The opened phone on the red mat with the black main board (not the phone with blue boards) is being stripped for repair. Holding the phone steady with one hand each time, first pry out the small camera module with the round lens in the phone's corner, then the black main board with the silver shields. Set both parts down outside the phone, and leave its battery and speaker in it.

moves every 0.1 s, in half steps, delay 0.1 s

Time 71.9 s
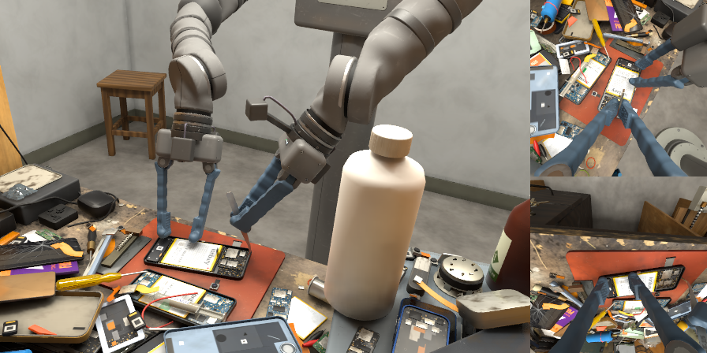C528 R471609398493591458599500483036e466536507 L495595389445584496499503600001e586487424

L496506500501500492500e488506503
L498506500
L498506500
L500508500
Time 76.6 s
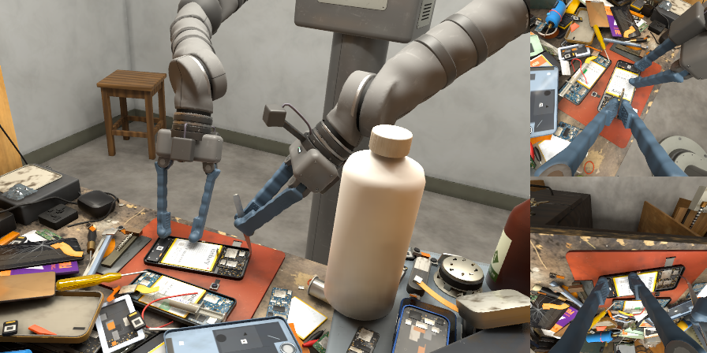C528 R471609398493591458599500483036e466536507 L496596388436577497498503600001e602501420

L508500501500500514500
L510500499500500518500
L510500499500500518500
L510500499500500518500
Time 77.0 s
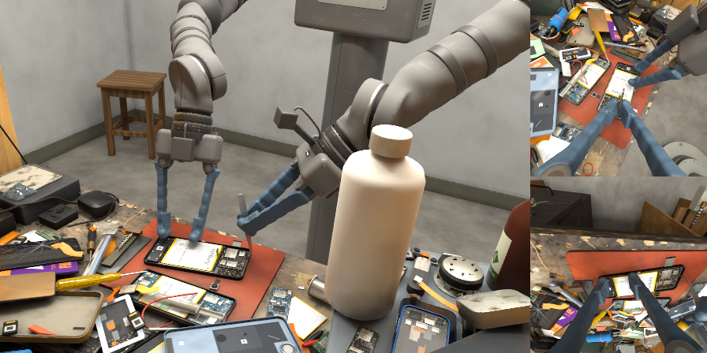C528 R471609398493591458599500483036e466536507 L497596389430571496498503600001e609506419

L510500499500500518500
L510502499500500518500
L510502499500500520500
L510502499500500520500
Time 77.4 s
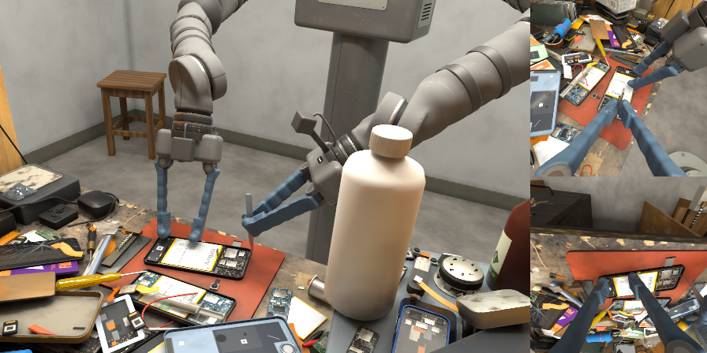C528 R471609398493591458599500483036e466536507 L499596389423563496498503600001e616514420

L510502501500500520500
L510502499500500518500
L508502499500500516500
L508504499500500514500
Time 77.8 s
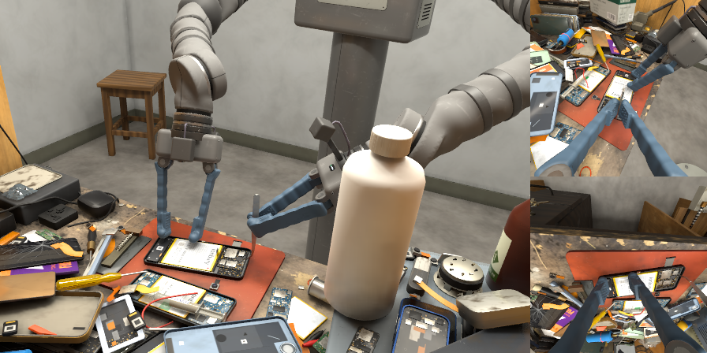C528 R471609398493591458599500483036e466536507 L500596389416555496497503600001e623524423

hold
hold
hold
hold
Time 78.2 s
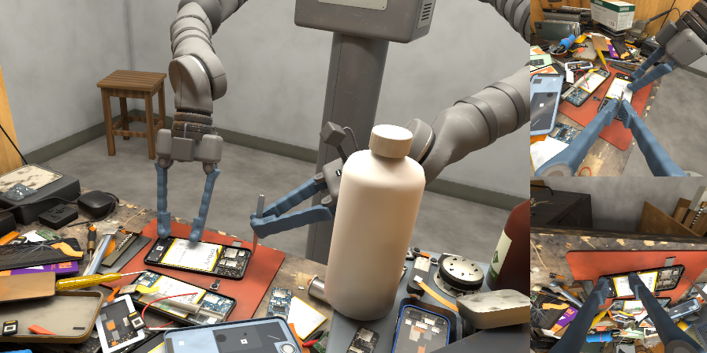C528 R471609398493591458599500483036e466536507 L501596389414551496497503600001e625528425

hold
L502504500500498504500
L504504500501498510500
L506506503500496516500
L508506501500496518500
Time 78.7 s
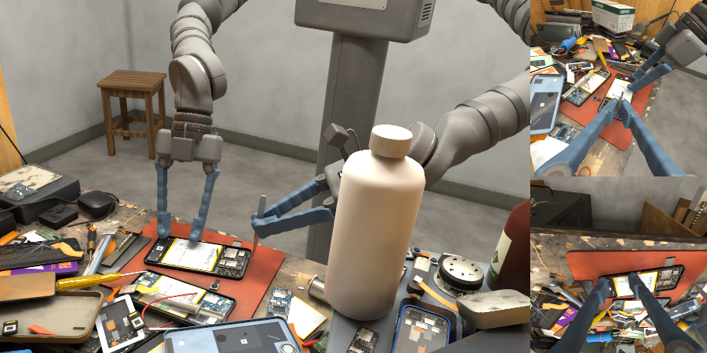C528 R471609398493591458599500483036e466536507 L502596389412547495496503600001e628532426

L508506503500496520500
L508508501500496520500
L508508501499496522500
L508508501500496520500
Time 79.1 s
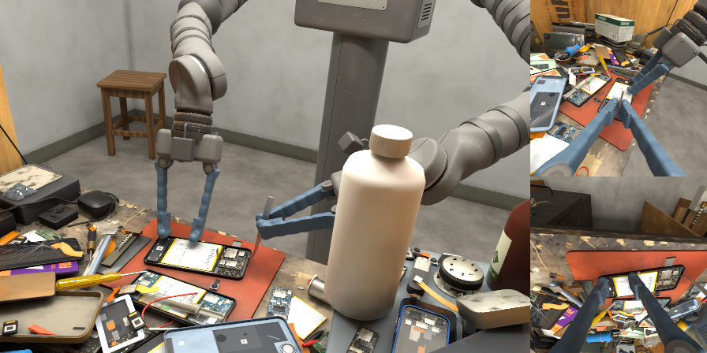C528 R471609398493591458599500483036e466536507 L503596389407537493494503600001e631542432

L508508501500496518500
L506508501500496516500
hold
hold
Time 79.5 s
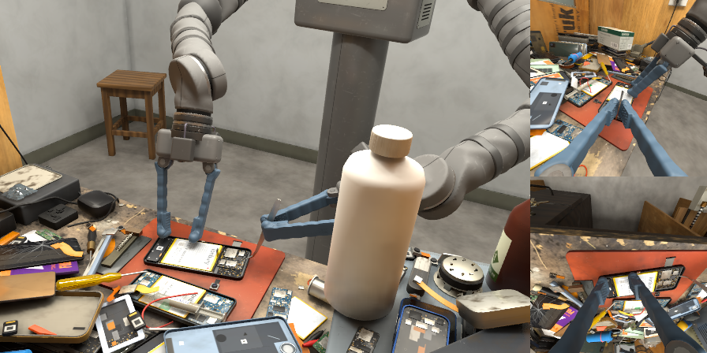C528 R471609398493591458599500483036e466536507 L505596389404527491492503600001e633550437

hold
L498506502
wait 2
L494504501501500492500
L492504501500500486500
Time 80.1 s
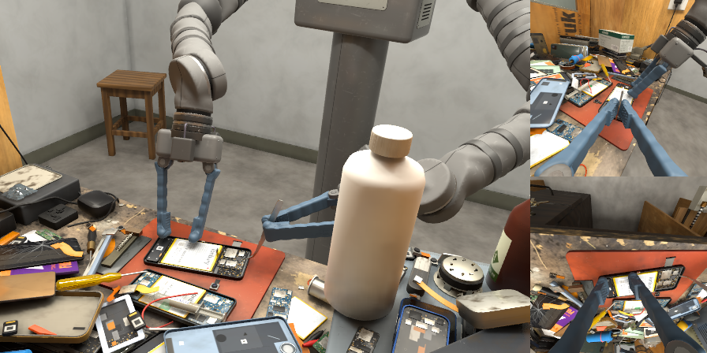C528 R471609398493591458599500483036e466536507 L505596389404527491491503600001e633551437

L490502501500502482500
L490502501500502480500
L490500501502502480500
L490500501503502478500
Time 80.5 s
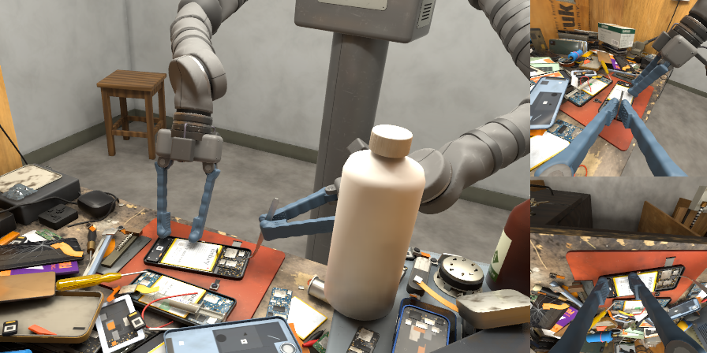C528 R470609398493591458599500483036e466536507 L503596389407535491492503600001e632543432

L490500501503502478500
L490500501501502478500
L490500499500502480500
L490502499500502480500
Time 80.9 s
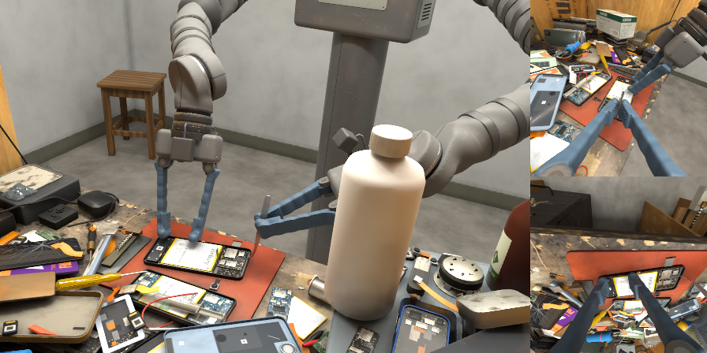C528 R470609398493591458599500483036e466536507 L502596389411546493493503600001e628531426

L490502499500502480500
L490502499502502480500
L490502501502502480500
L490502499500502480500
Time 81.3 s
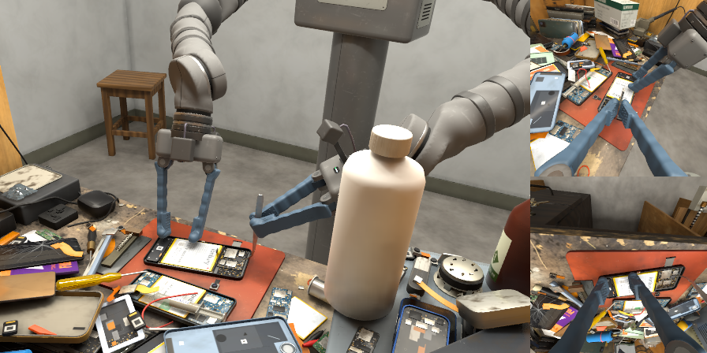C528 R470609398493591458599500483036e466536507 L500596389417555494495503600001e622521422

L488502501500502480500
L488502499500502482500
L488502499500502482500
L490502499500502482500
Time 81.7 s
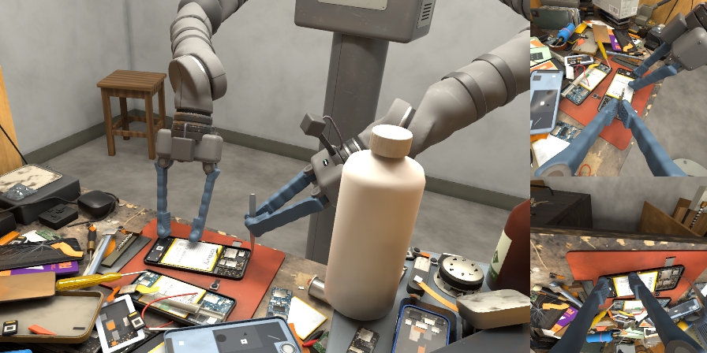C528 R470609398493591458599500483036e466536507 L499596389423563495496503600001e615512420

L490502501500502480500
L490502501500500480500
L490504501500500482500
L490504499500500482500
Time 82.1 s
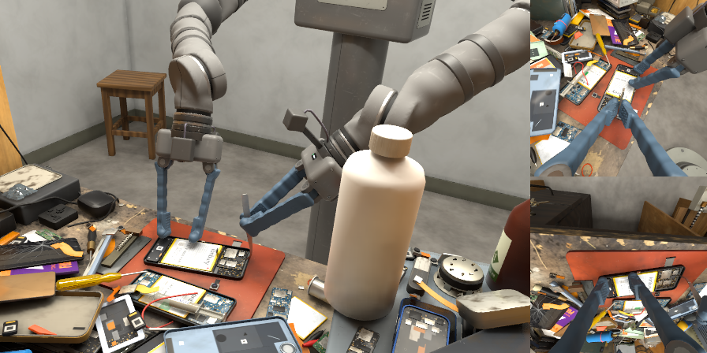C528 R471609398493591458599500483036e466536507 L497596389430571496497503600001e607504419

L490504499500502482500
L490502499500502480500
L490502501500502482500
L490502499500500484500
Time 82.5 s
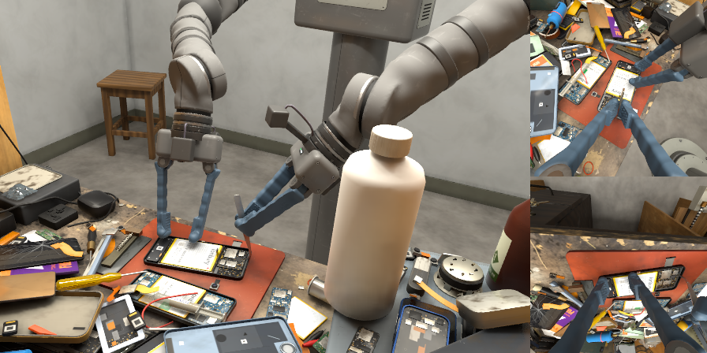C528 R471609398493591458599500483036e466536507 L496596389438578496498503600001e599499420

hold
L496502500501500494500
L498500500
hold
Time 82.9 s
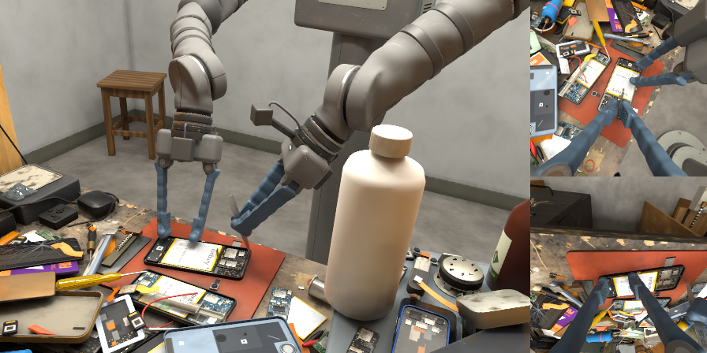C528 R471609398493591458599500483036e466536507 L495596388442582496498503600001e596497421

hold
hold
L496500502498502496500
L496500504499504490500
L493500507500508486500
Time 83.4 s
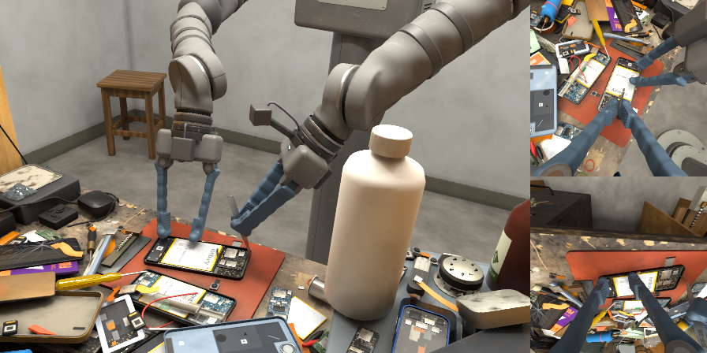C528 R471609398493591458599500483036e466536507 L495596389443582497499503600001e594497421

L495500507500510486500
L497500512499512490500
L501500512499512494500
L502500514500514498500
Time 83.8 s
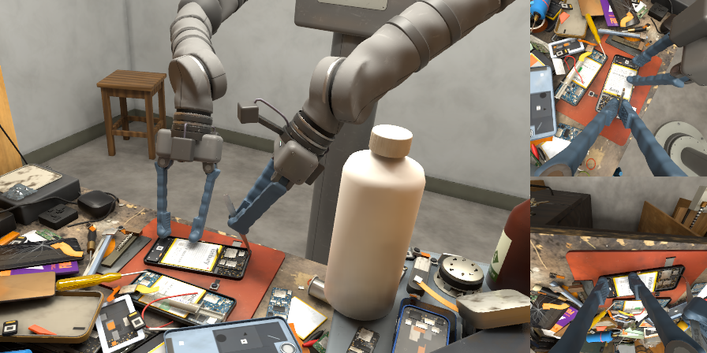C528 R471609398493591458599500483036e466536507 L494596390449586499504503600001e591496422

L502500514500514500500
L503500512502514502500
L503500510502512504500
L503500506501508506500
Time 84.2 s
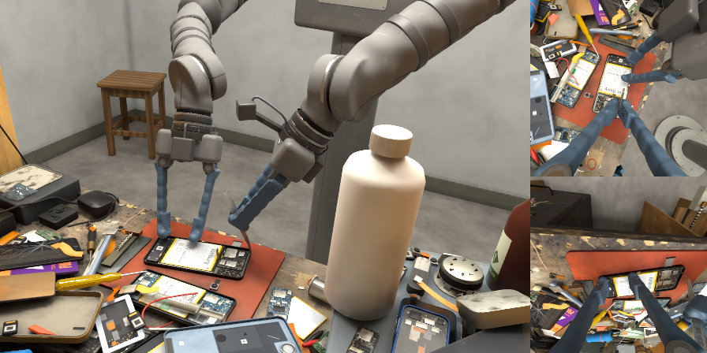C528 R471609398493591458599500483036e466536507 L494596392449586503512503599001e592497421

L504498504501504508500
L502500502501502508500
L502500500
hold
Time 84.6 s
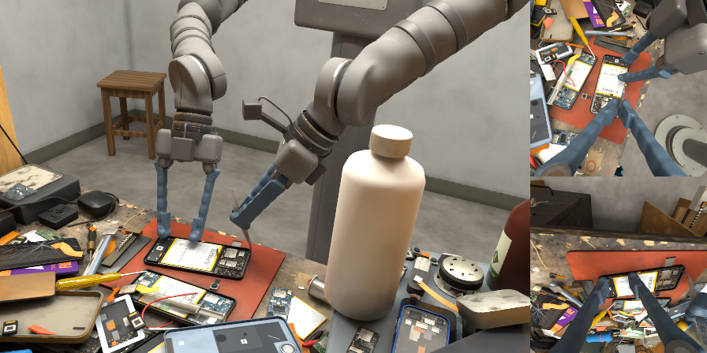C528 R471609398493591458599500483036e466536507 L495596393446584505514503599001e595499421

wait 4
L498502502
hold
hold
hold
L498498500
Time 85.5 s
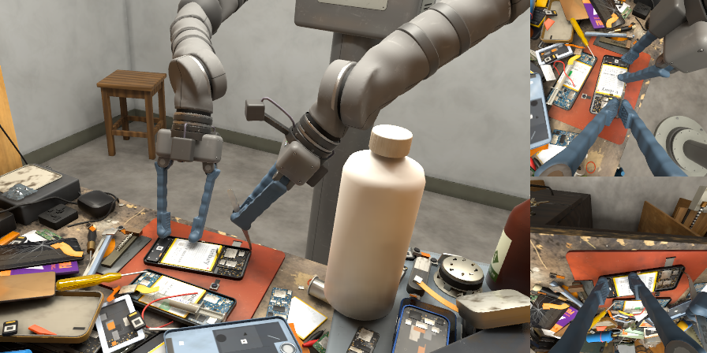C528 R470609398493591458599500483036e466536507 L495596393445584505514503599001e595499421

L498496502
L498494502
L496490502
L498490502
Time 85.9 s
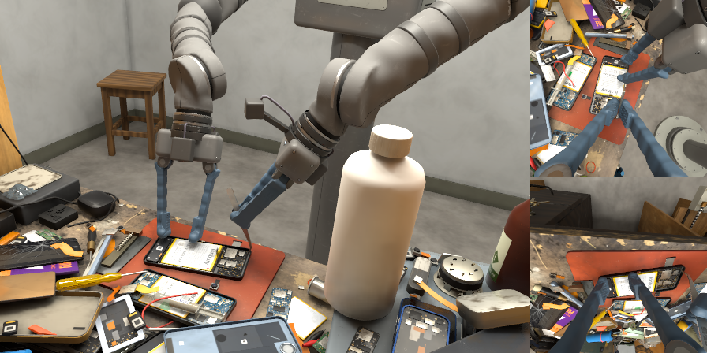C528 R470609398493591458599500483036e466536507 L495596393445584505514503599001e595499421

L498490504
L499490506
L501492506
L501492508
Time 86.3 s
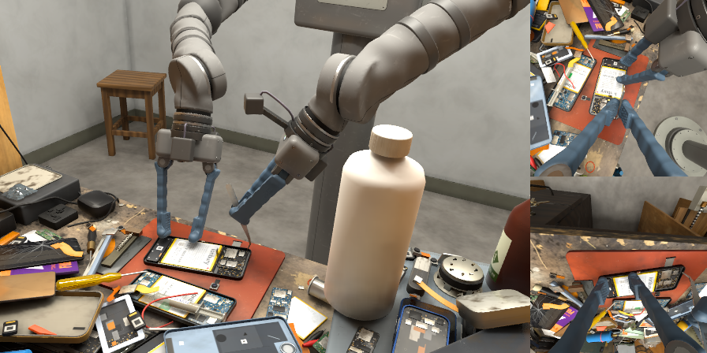C528 R470609398493591458599500483036e466536507 L495594394445583505514503599001e596497421

L503496508
L503498508
L503502508
L503506506
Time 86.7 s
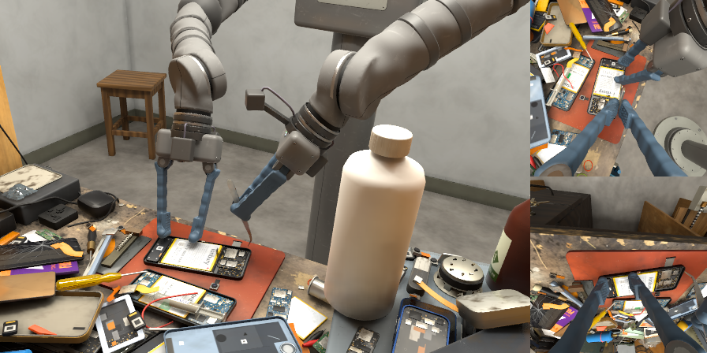C528 R470609398493591458599500483036e466536507 L495593395445583505514503599001e596496421

L506508503
L506508499
L509508495
hold
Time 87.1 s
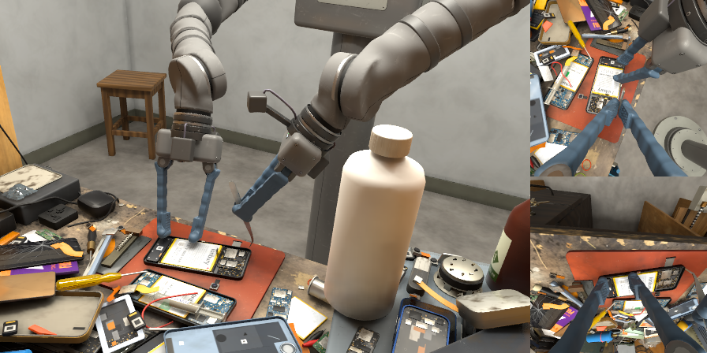C528 R470609398493591458599500483036e466536507 L496595395445583505514503599001e597497420

hold
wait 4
L500498500
hold
hold
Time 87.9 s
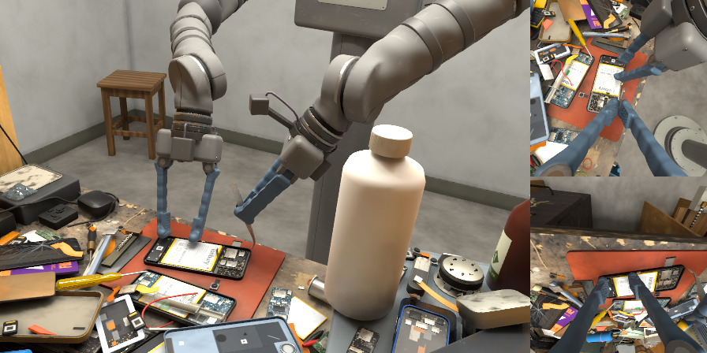C528 R470609398493591458599500483036e466536507 L496595395445583505514503599001e597497420

hold
hold
L497502490501498494500
L492502479499496490500
L485502472497496488500
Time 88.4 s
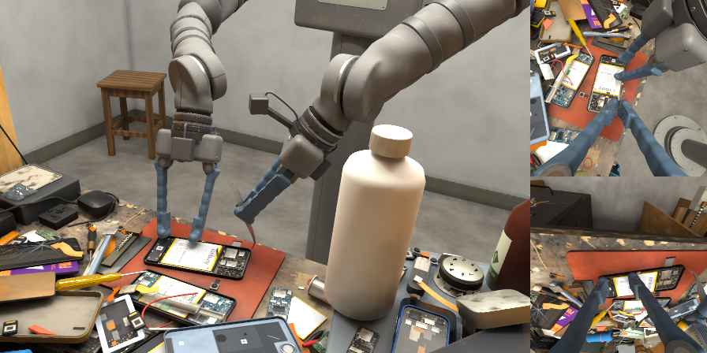C528 R470609398493591458599500483036e466536507 L496595394447584505514503599001e596497421

L483502470498496486500
L484502468498496486500
L484502468498496484500e452512513
L484502468498496484500e452518513
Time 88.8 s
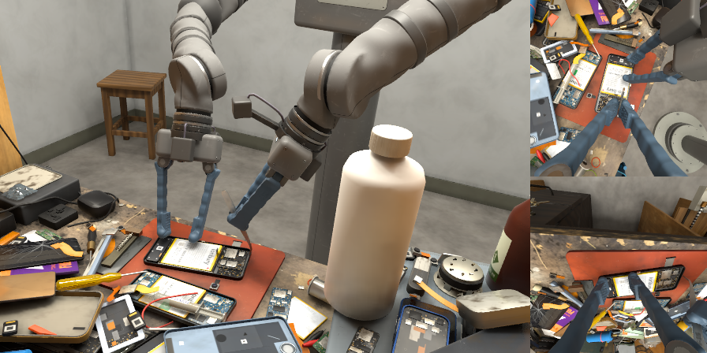C528 R470609398493591458599500483036e466536507 L494595389453588503512503599001e588497422

L483502470498494486500e454520515
L487504474497496488500
L490508481
L495508487498498496500
